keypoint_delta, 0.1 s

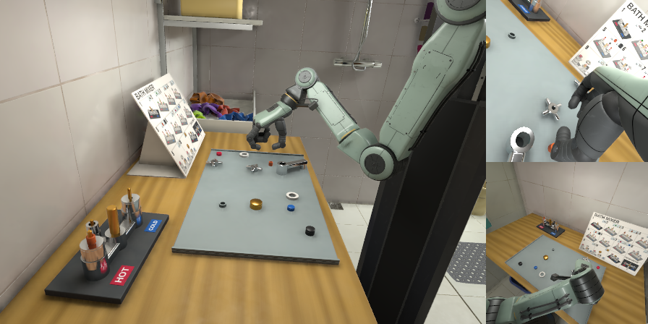R 96 379 947, -1 100 0, -98 -1 -19, 22, tips 22 28 129, 22 85 130, 8 53 89, -13 49 80. Base. Camera 456, 2 41 91, 100 -5 0

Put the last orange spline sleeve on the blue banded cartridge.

R515513523508500502498501501t500500499i500499500m500500500r500500500 B500500500
